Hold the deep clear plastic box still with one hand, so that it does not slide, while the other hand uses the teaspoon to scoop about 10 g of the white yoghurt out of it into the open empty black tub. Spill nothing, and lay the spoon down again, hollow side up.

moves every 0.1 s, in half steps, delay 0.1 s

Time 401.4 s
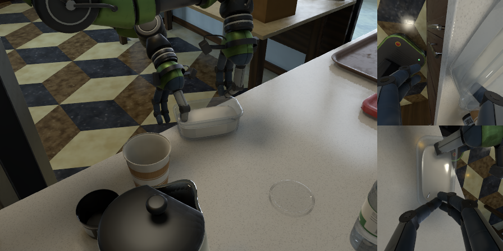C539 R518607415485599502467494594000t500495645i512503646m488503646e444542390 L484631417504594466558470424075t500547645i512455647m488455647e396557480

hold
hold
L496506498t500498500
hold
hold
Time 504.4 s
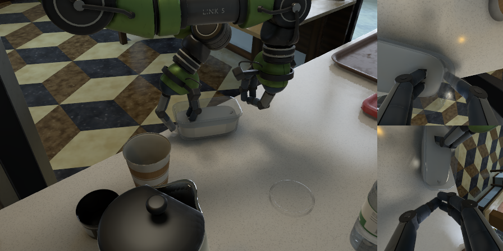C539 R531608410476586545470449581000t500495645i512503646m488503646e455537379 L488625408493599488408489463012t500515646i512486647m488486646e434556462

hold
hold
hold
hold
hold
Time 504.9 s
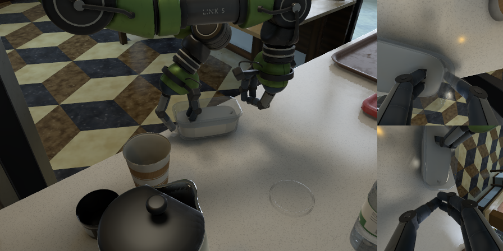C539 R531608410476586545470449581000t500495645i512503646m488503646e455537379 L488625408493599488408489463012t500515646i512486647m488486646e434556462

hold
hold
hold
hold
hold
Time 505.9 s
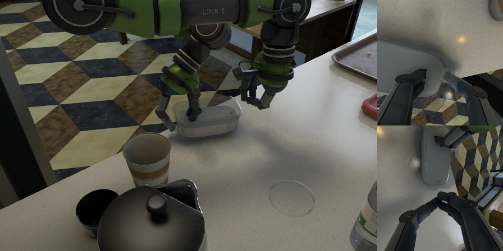C539 R531608410476586545470449581000t500495645i512503646m488503646e455537379 L488625408493599488408489463012t500515646i512486647m488486646e434556462

hold
hold
hold
hold
hold
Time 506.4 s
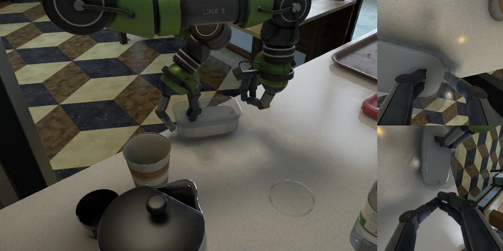C539 R531608410476586545470449581000t500495645i512503646m488503646e455537379 L488625408493599488408489463012t500515646i512486647m488486646e434556462

hold
hold
hold
hold
hold
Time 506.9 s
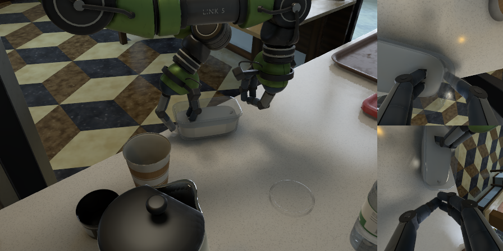C539 R531608410476586545470449581000t500495645i512503646m488503646e455537379 L488625408493599488408489463012t500515646i512486647m488486646e434556462

L498500499
L500500500
L500502500
L503502499
hold
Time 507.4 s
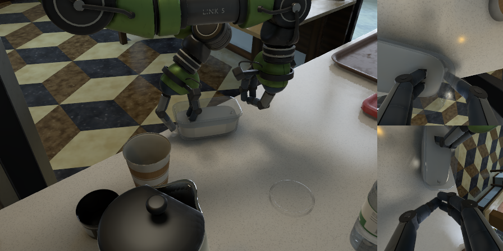C539 R531608410476586545470449581000t500495645i512503646m488503646e455537379 L488625408493599488408489463011t500515646i512486647m488486646e434555462

L503500499i500499500m500497502
hold
hold
L500502500
Lm500496502
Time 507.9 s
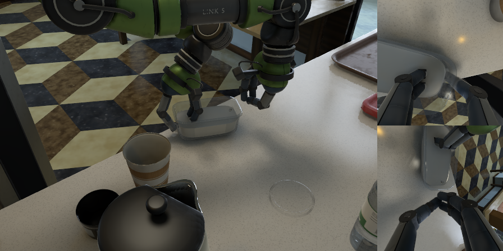C539 R531608410476586545470449581000t500495645i512503646m488503646e455537379 L489625408493599488408489463011t500515646i512486647m488487647e434555462

hold
Lm500495502
hold
hold
Lm500494502
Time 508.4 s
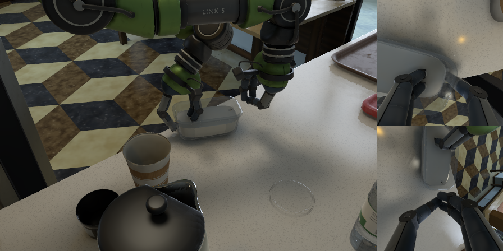C539 R531608410476586545470449581000t500495645i512503646m488503646e455537379 L489625408493599488408489463011t500515646i512486647m488487647e435555461

hold
hold
Lm500494502
Lm500493502
hold
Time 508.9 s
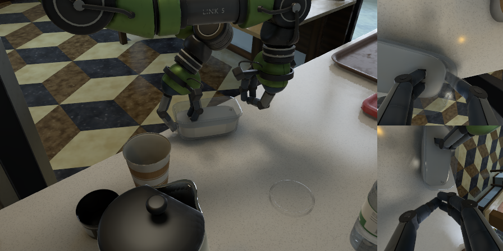C539 R531608410476586545470449581000t500495645i512503646m488503646e455537379 L489625408493599488408489463011t500515646i512486647m488487647e435555461

hold
hold
hold
Lm500493502
hold
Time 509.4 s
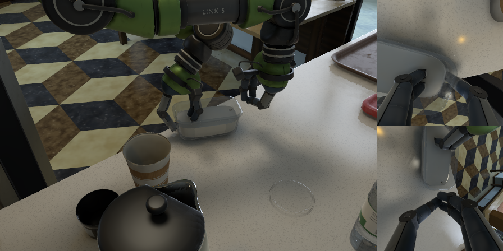C539 R531608410476586545470449581000t500495645i512503646m488503646e455537379 L489625408493599488408489463012t500515646i512486647m488487647e435555461

hold
Lm500493502
hold
hold
Lm500493502
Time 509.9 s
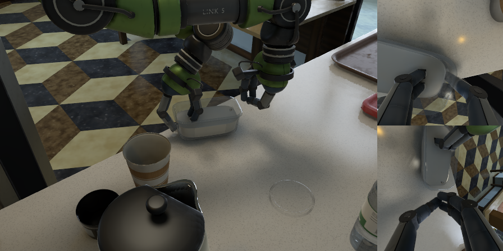C539 R531608410476586545470449581000t500495645i512503646m488503646e455537379 L489625408493599488408489463012t500515646i512486647m488486646e435555461

hold
hold
hold
hold
hold
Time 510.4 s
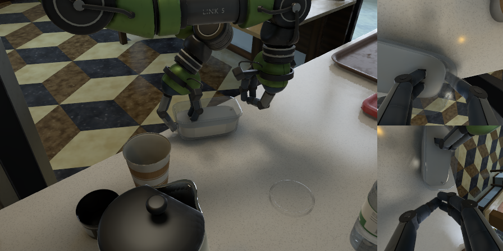C539 R531608410476586545470449581000t500495645i512503646m488503646e455537379 L489625408493599488408489463012t500515646i512486647m488486646e435555461

hold
hold
hold
hold
hold
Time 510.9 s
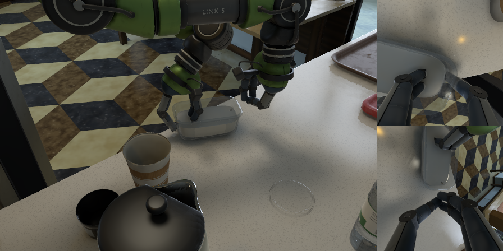C539 R531608410476586545470449581000t500495645i512503646m488503646e455537379 L489625408493599488408489463012t500515646i512486647m488486646e435555461

hold
hold
Lm500494503
hold
hold
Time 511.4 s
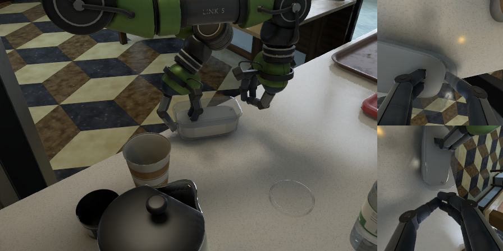C539 R531608410476586545470449581000t500495645i512503646m488503646e455537379 L489625408493599488408489463012t500515646i512486647m488486646e435555461

hold
Lm500494502
L498500499
hold
L498502499
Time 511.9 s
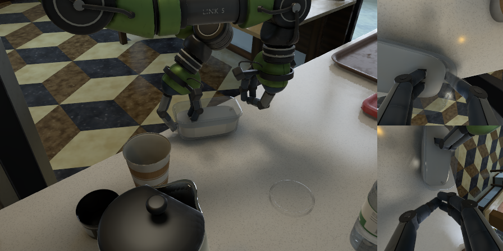C539 R531608410476586545470449581000t500495645i512503646m488503646e455537379 L489625408493599488408489463012t500515646i512486647m488486647e435555461

Lm500495502
hold
hold
Lm500496502
hold
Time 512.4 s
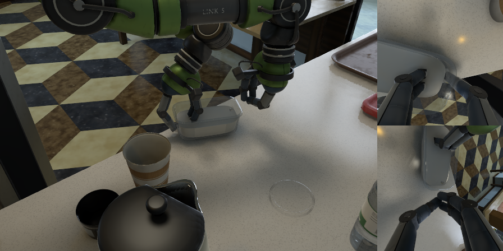C539 R531608410476586545470449581000t500495645i512503646m488503646e455537379 L489625408493599488408489463012t500515646i512486647m488485647e435555461

L499500502
hold
L502502501m500496501
L502502501
L502500501
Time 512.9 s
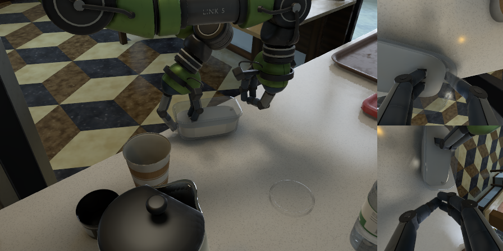C539 R531608410476586545470449581000t500495645i512503646m488503646e455537379 L489625408493599488408489463012t500515646i512486647m488486647e435555462

L501500503
hold
L502500501
hold
Lm500497501
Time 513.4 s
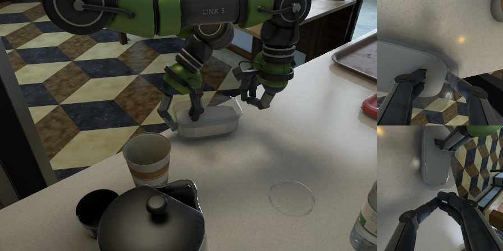C539 R531608410476586545470449581000t500495645i512503646m488503646e455537379 L490625408493599488408489463013t500516646i512486647m488485647e435555461

Lt500499499
L500502500t500498499
hold
hold
L499500502m500497501
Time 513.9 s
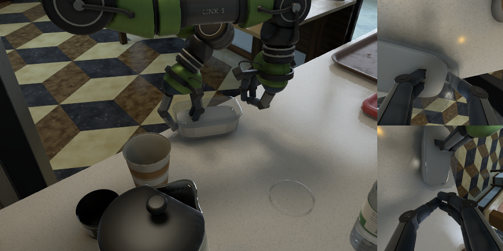C539 R531608410476586545470449581000t500495645i512503646m488503646e455537379 L490625408493599488408489463013t500516646i512486647m488485647e435555461

Lt500497499
Lm500498501
hold
hold
hold
